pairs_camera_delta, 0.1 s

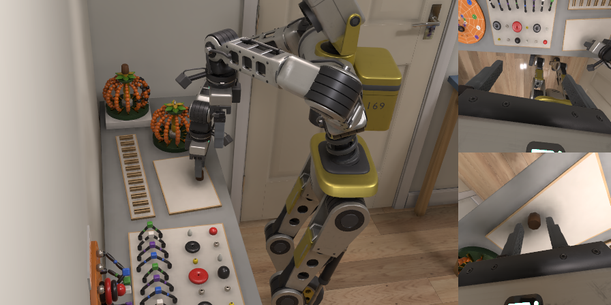R -91 49 1788, -5 80 60, -13 59 -80, 42. L -25 -58 1336, -5 80 60, -2 -60 80, 110. Base. Camera 1160, 5 -80 -60

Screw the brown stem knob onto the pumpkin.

R: position x=+0 y=+15 z=+12 rotation rx=-0.2 ry=+0.4 rz=+0.2 | L: position x=+0 y=+0 z=+0 | base forward=+0 left=+0 turn_left=+0.0
